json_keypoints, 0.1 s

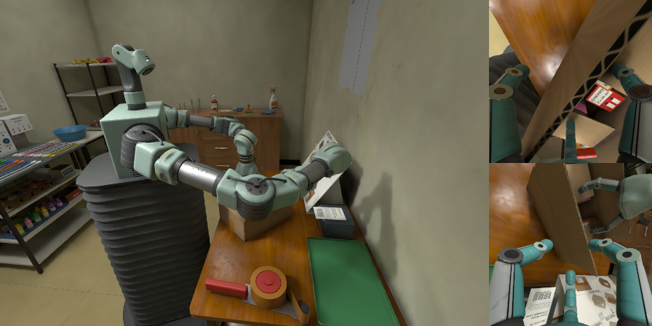R 517 -241 200, -31 57 -76, 52 77 37, 64, tips 0 -40 147, 34 20 146, -35 20 146. L 406 -65 112, 0 -1 -100, 99 -15 0, 135, tips 0 76 146, 66 -38 146, -65 -37 147. Base. Camera 182 -881 662, 23 87 -44, 96 -27 -3
{"right": {"points": [553.5, -309.2, 291.0, 495.0, -272.8, 184.2, 538.8, -208.4, 215.0], "thumb": [0.0, -39.7, 146.9], "index": [34.4, 20.0, 146.4], "middle": [-34.6, 20.3, 146.5]}, "left": {"points": [405.6, -63.9, 232.1, 482.2, -76.2, 112.1, 328.8, -52.9, 112.1], "thumb": [0.0, 76.3, 146.5], "index": [65.8, -37.5, 146.5], "middle": [-64.8, -37.2, 146.7]}, "base": [0.0, 0.0, 0.000]}

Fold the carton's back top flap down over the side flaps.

{"right": {"points": [512.3, -331.0, 255.3, 451.7, -280.6, 155.6, 506.6, -224.8, 185.6], "thumb": [0.0, -40.4, 146.5], "index": [34.4, 20.1, 146.4], "middle": [-34.7, 20.5, 146.6]}, "left": {"points": [405.3, -64.5, 229.7, 480.3, -75.5, 109.3, 329.0, -53.2, 110.2], "thumb": [0.0, 73.3, 147.5], "index": [65.8, -37.4, 146.4], "middle": [-65.5, -35.4, 146.9]}, "base": [0.1, 0.0, 0.000]}
